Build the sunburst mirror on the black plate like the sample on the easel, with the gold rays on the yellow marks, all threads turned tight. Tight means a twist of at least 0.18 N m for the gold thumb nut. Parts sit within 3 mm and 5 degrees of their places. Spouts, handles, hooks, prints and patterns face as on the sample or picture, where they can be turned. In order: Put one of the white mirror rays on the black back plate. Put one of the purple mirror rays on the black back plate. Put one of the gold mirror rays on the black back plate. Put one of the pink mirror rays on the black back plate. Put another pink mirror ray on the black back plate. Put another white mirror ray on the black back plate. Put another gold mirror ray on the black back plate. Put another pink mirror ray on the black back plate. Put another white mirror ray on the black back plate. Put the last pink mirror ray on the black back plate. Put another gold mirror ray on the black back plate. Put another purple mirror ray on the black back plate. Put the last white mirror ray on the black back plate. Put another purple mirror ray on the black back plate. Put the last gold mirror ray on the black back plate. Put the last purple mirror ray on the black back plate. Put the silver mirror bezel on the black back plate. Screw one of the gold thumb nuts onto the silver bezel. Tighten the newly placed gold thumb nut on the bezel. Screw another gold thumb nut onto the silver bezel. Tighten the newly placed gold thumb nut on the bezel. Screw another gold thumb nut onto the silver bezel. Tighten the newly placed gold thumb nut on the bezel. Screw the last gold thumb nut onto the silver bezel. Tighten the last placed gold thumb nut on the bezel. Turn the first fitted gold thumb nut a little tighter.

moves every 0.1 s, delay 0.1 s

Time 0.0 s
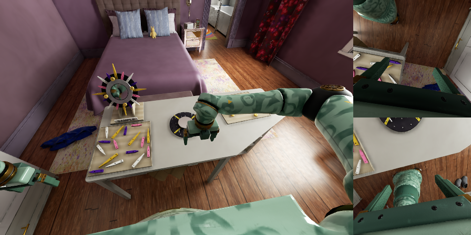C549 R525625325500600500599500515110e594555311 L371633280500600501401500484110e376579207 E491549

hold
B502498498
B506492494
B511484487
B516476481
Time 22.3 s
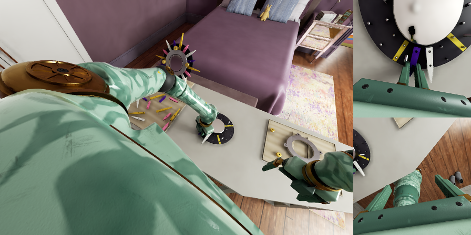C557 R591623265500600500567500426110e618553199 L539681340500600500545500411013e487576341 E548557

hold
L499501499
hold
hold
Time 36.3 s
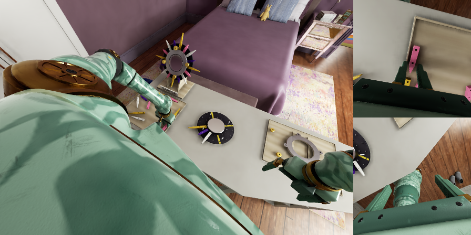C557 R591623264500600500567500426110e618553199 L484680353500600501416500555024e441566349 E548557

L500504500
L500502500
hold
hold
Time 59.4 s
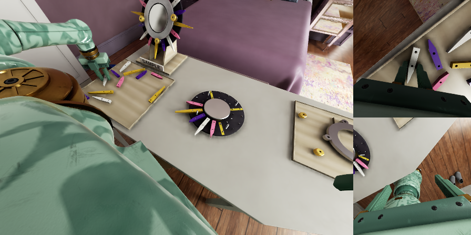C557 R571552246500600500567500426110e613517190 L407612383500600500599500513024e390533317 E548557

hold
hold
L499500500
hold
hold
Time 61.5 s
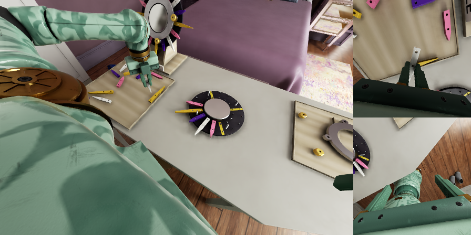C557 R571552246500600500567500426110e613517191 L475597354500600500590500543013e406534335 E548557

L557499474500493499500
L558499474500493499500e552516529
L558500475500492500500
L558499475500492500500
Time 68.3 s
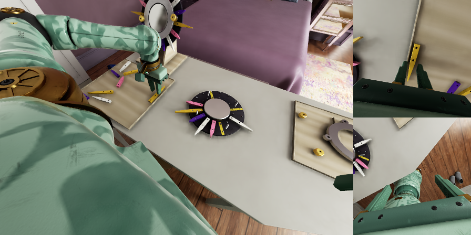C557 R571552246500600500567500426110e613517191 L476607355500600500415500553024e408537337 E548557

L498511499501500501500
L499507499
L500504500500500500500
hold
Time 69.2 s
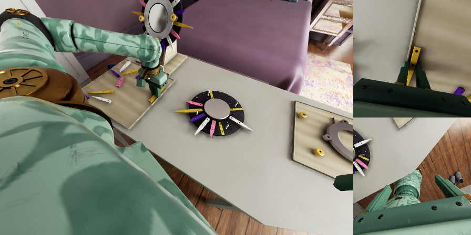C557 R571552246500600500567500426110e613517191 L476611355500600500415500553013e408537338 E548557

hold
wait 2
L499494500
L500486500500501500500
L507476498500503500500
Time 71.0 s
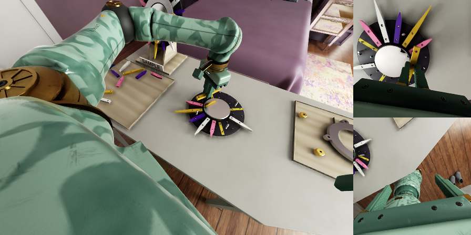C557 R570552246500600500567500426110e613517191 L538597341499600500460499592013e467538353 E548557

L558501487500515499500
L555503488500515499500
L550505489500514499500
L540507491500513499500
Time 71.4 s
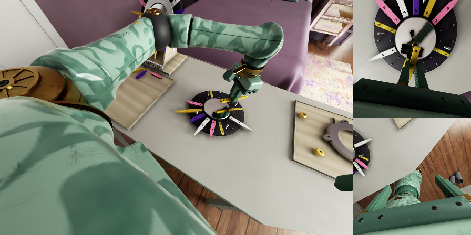C557 R570552246500600500567500426110e613517191 L562598336499600500481500598013e490541345 E548557

L529507494501511499500
L516506498501507499500
L506504500500503499500
L501501500500501499500
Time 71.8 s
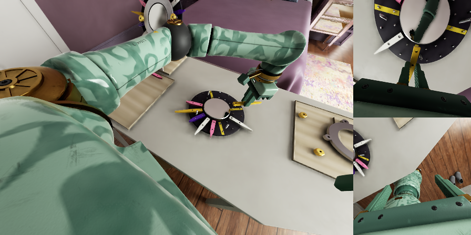C557 R570552246500600500567500426110e613517191 L570600335499600500493500600013e498543340 E548557

hold
hold
L500503502
L500507502
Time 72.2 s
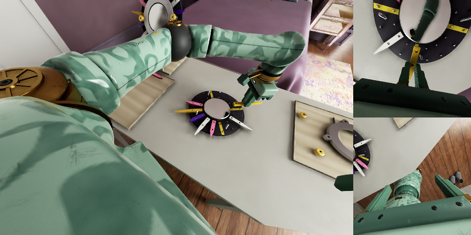C557 R570552246500600500567500426110e613517191 L570601335500600500493500600013e498544340 E548557

L500510501
L500510501
L500510501
L500510500
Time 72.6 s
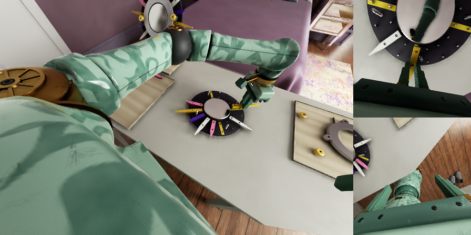C557 R570552246500600500567500426110e613517190 L571606335500600500493500600013e499546340 E548557

L499508499
L499506499
L500505500
L500503500
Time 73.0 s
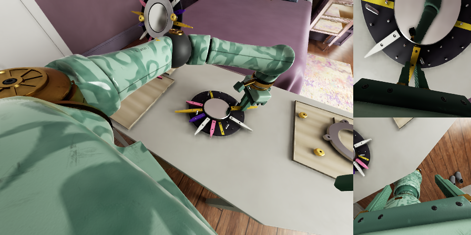C557 R570552246500600500567500426110e613517190 L571609335500600500493500600013e499548339 E548557

hold
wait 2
L499501500499500500511
hold
hold
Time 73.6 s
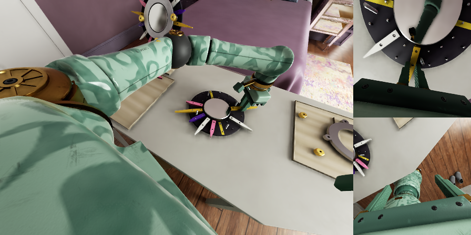C557 R570552246500600500567500426110e613517191 L571609335500600500493500600024e499549339 E548557

hold
L500495500
L500490500
L498482500500499500500
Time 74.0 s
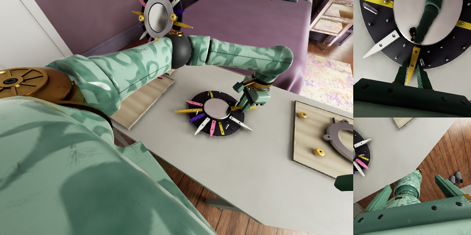C557 R570552246500600500567500426110e613517190 L571608335500600500493500600024e499548339 E548557

L494473501500498500500
L485473505500495500500
L472480509500490500500
L459489514500487500500
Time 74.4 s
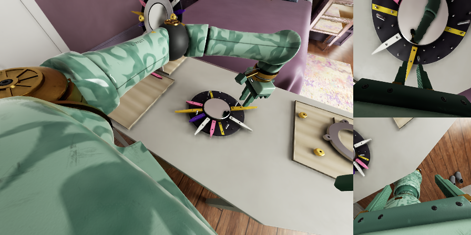C557 R570552246500600500567500426110e613517191 L566598337500600500487500599024e492541344 E548557

L448495518500485500500
L441498520500484501500
L438500520500484501500
L438501521500485501500
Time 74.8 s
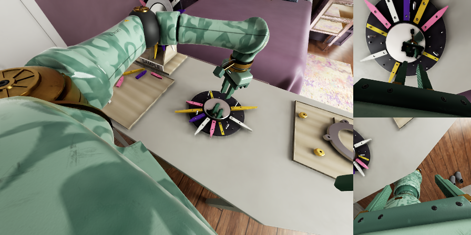C557 R570552246499600500567500426110e613517190 L543596345501600501465500594024e467539352 E548557

L438500521499485501500
L438500521499484501500
L438500520500484501500
L437500520500485501500
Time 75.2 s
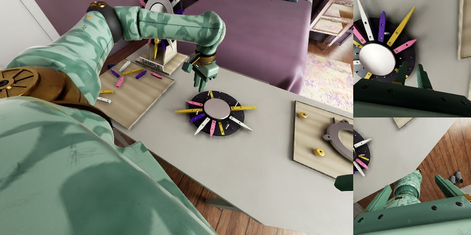C557 R570552246499600500567500426110e613517190 L517596354501600500444500583024e441538352 E548557

L437500521500485501500
L438501521500484501500
L438501521500484501500
L438500521500485501500
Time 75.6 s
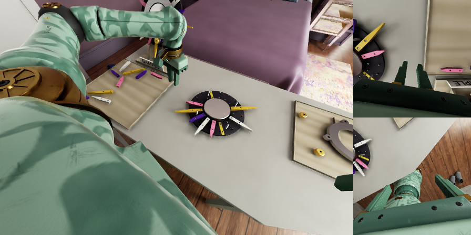C557 R570552246500600500567500426110e613517190 L490597363501600500426500568024e417537343 E548557

L438499521500485501500
L438499520500484501500
L439500520500484500500
L440503520500485500500
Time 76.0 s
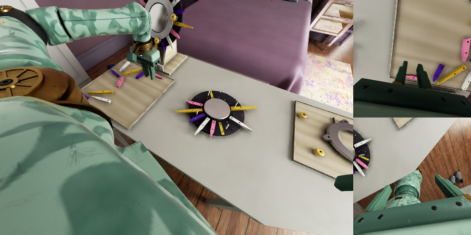C557 R570552246500600500567500426110e613517190 L463597372500600500413500548024e401534331 E548557

L439506520500485501500
L444509519500485501500e485500483
L452511516500485501500e490501488
L465510512501487500500e494502493
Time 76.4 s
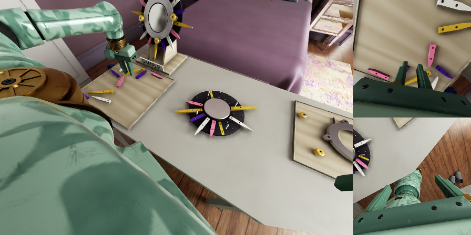C557 R571552246500600500567500426110e613517190 L438600380500600499404501527024e394534323 E548557

L477507507501491500500
L487503504501495501500
L495501501500498501500
L500500500500499500500
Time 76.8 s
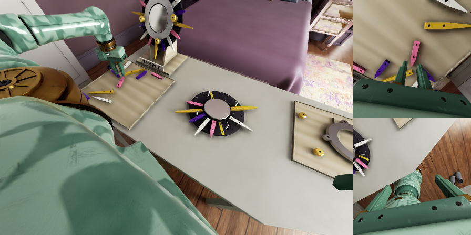C557 R571552246500600500567500426110e613517191 L429603383500600500401500515024e393534322 E548557

hold
hold
L500503498
L500507495
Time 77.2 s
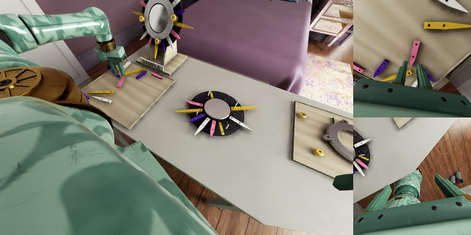C557 R571552246500600500567500426110e613517190 L429604383500600500401500515024e393534322 E548557

L500510494
L499513495
L500513497500499500500
L500511498
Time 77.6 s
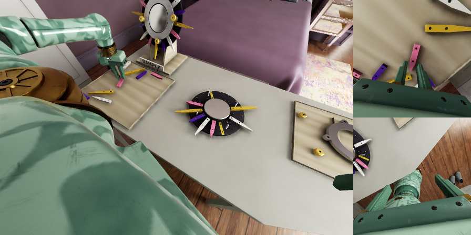C557 R571552246500600500567500426110e613517191 L429609381500600500401500515024e393535322 E548557

L500508499
L500504500
hold
L500500499
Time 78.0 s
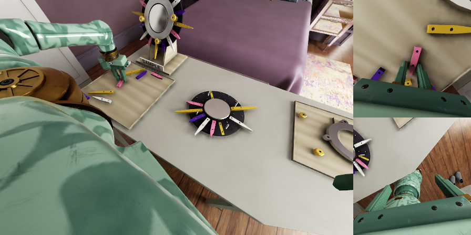C557 R571552246500600500567500426110e613517191 L429612381500600500401500514024e393535322 E548557

L500500499500500500476
hold
hold
hold
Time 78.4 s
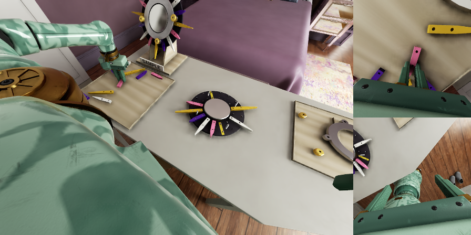C557 R571552246500600500567500426110e613517191 L429612381500600500401500514013e393535322 E548557

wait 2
L499493500
L500486499
L506476498500501500500
L514469497
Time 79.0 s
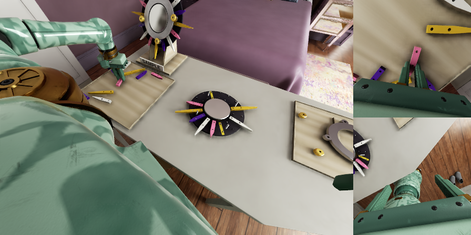C557 R571552246500600500567500426110e613517190 L430608381500600500401500514013e392534321 E548557

L528472495500501500500e504500505
L541480493500502500500e510503513
L551490491500503500500
L557497490
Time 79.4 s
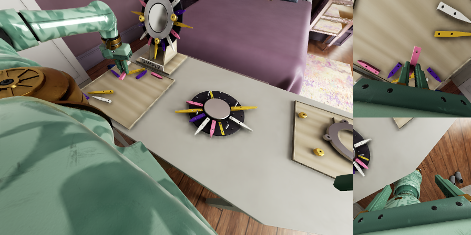C557 R571552246500600500567500426110e613517190 L444597378500600501401500517013e396534326 E548557

L559500489500502500500
L560500489500502500500
L560500489500502499500
L559500488500503499500
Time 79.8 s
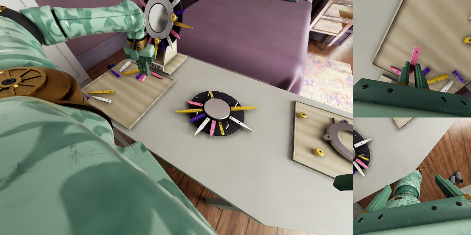C557 R571552246500600500567500426110e613517191 L470597374499600500402499520013e410536339 E548557

L559500488
L559500489500502500500e545504523
L559500489500503500500e550501521
L559499489500503499500
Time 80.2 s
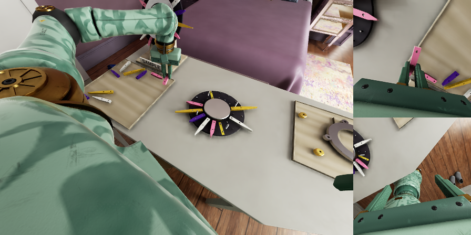C557 R571552246500600500567500426110e613517191 L496597369499600500403499523013e430538349 E548557

L559499489500502499500
L559499489500502499500
L559500489500502499500
L559501489500503499500
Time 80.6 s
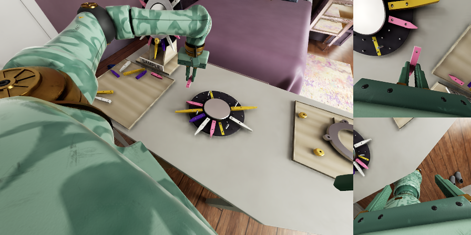C557 R571552246500600500567500426110e613517191 L522597364499600500404499527013e454539353 E548557

L556503489
L551506490501502499500
L540508493501502499500
L529508495500502499500
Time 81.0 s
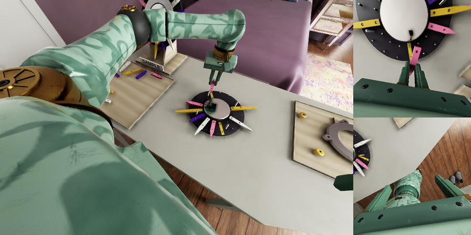C557 R571552246500600500567500426110e613517191 L545599360499600500405499530013e476541351 E548557

L516507498
L506504499
L501502500
L500500500
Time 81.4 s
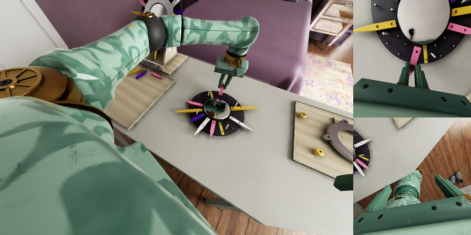C557 R571552246500600500567500426110e613517190 L552602359500600500405500531013e480542349 E548557

hold
hold
L499503500
L500506501
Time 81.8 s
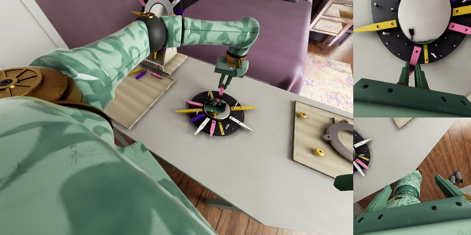C557 R571552246500600500567500426110e613517191 L552602359500600500405500531013e481543349 E548557

L500509501
L500510501
L499511500
L499510500
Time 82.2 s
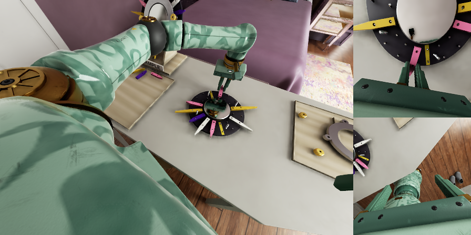C557 R571552246500600500567500426110e613517190 L552607360500600500405500531013e481545349 E548557

L500507500
L500505499
L499505500
L499504500
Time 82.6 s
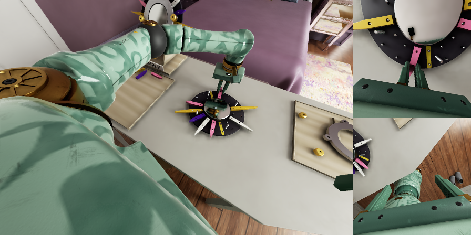C557 R571552246500600500567500426110e613517190 L552610360500600500405500531013e481547348 E548557

hold
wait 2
L500501499500500500511
hold
hold
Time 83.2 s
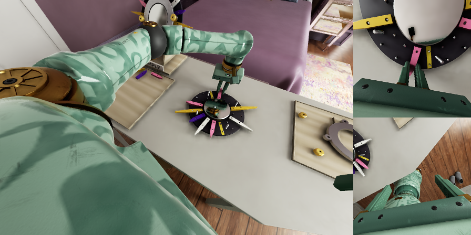C557 R571552246500600500567500426110e613517191 L552610360500600500405500531024e481547348 E548557

hold
L499496500
L499491500
L498481501
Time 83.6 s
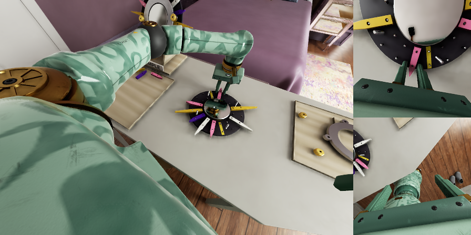C557 R571552246500600500567500426110e613517190 L552609360500600500405500531024e481546348 E548557

L495472502
L486471506500501500500
L474478512
L461487519
